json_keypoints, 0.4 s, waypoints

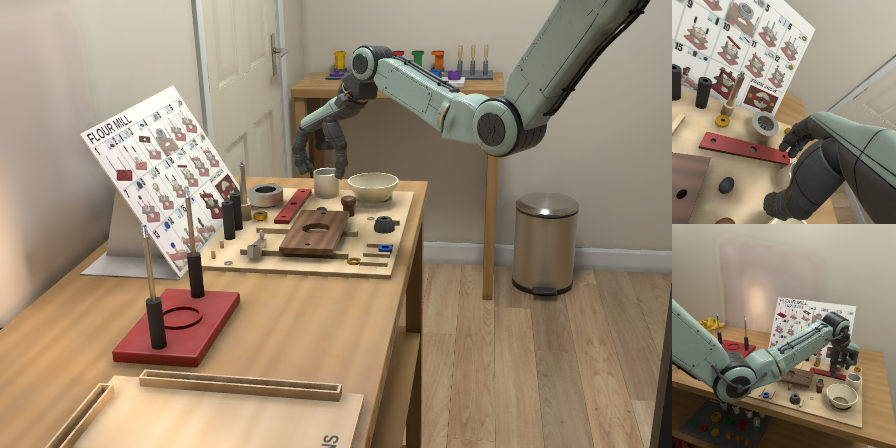R 752 68 92, 0 0 -100, 97 26 0, 68, tips 19 12 148, 31 100 150, 8 100 149, -13 49 79. Base. Camera -524 1048 582, 73 -58 -36, -63 -77 -3
{"arm": {"points": [751.7, 67.8, 211.7, 708.9, 56.1, 91.8, 794.3, 79.3, 91.7], "thumb": [19.3, 12.4, 148.3], "index": [30.6, 99.9, 149.9], "middle": [8.4, 100.1, 149.4], "ring": [-13.4, 48.5, 79.4]}, "base": [0.0, 0.0, 0.000]}

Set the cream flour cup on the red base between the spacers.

{"arm": {"points": [789.0, 27.6, 223.7, 745.0, 30.0, 103.6, 833.7, 24.9, 103.9], "middle": [8.3, 100.2, 149.4], "ring": [-13.3, 48.5, 79.1]}}
